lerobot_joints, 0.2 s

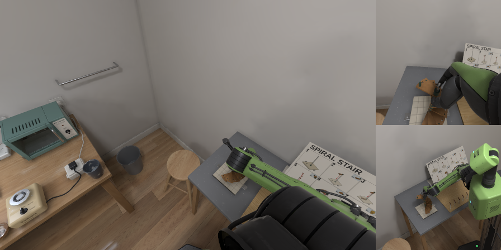R joints -22 47 125 -98 126, 342 -439 195, 35 -8 -94, -15 -99 2, 17, tips 15 24 124, 15 70 125, 6 43 72, -10 41 65. Torso joints 861. Base. Head -29 46. Camera 121 -39 817, 61 -33 -72, -48 -88 0
{"j1.pos": -22.4, "j2.pos": 47.3, "j3.pos": 124.6, "j4.pos": -97.8, "j5.pos": 126.0, "grip.pos": 18, "thumb_x.pos": 15.0, "thumb_y.pos": 24.0, "thumb_z.pos": 124.4, "index_x.pos": 15.1, "index_y.pos": 69.5, "index_z.pos": 125.4, "middle_x.pos": 6.0, "middle_y.pos": 43.0, "middle_z.pos": 72.3, "ring_x.pos": -9.8, "ring_y.pos": 40.7, "ring_z.pos": 65.4, "t1.pos": 860.6, "forward.pos": 0.0, "left.pos": 0.0, "turn_left.pos": 0.0, "pan.pos": -28.6, "tilt.pos": 45.9}

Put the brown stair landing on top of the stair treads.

{"j1.pos": -24.0, "j2.pos": 48.7, "j3.pos": 126.9, "j4.pos": -99.1, "j5.pos": 127.7, "grip.pos": 18, "thumb_x.pos": 15.1, "thumb_y.pos": 23.9, "thumb_z.pos": 124.4, "index_x.pos": 14.8, "index_y.pos": 68.4, "index_z.pos": 125.3, "middle_x.pos": 6.0, "middle_y.pos": 44.0, "middle_z.pos": 74.3, "ring_x.pos": -9.8, "ring_y.pos": 40.7, "ring_z.pos": 65.8, "t1.pos": 860.7, "forward.pos": 0.0, "left.pos": 0.0, "turn_left.pos": 0.0, "pan.pos": -28.5, "tilt.pos": 45.9}
